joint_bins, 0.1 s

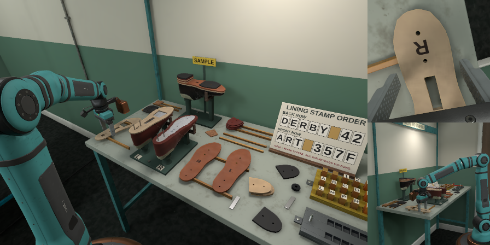R joints -25 0 114 0 66 47, 575 236 29, 0 -1 -100, 37 93 0, 80. Camera -123 -499 611, 78 34 -52, 36 -93 -7

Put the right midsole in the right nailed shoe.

128 128 128 128 128 128 185
